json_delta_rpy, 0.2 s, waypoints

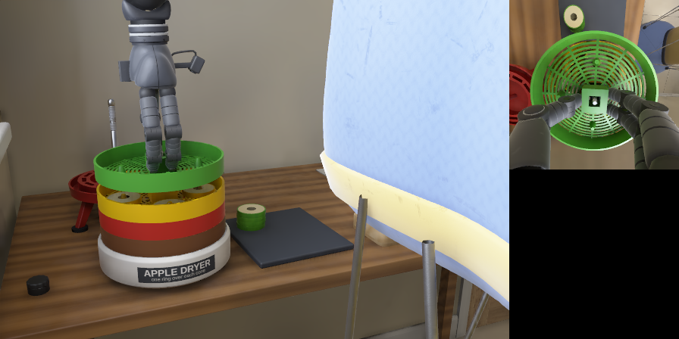R 624 168 196, 0 -2 -100, -99 13 0, 38, tips 0 -30 176, 15 30 178, -15 31 178. Base. Camera -141 389 400, 85 -44 -28, -46 -89 0

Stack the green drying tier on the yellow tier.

{"arm": {"position": {"x": 0.2, "y": 0.0, "z": -21.1}, "rotation": {"roll": 0.0, "pitch": -0.1, "yaw": 0.0}, "grip": 0.16, "thumb": {"thumb_x": 0.0, "thumb_y": 11.5, "thumb_z": -3.1}, "index": {"index_x": 0.0, "index_y": -9.0, "index_z": -2.8}, "middle": {"middle_x": 0.0, "middle_y": -7.4, "middle_z": -1.9}}}
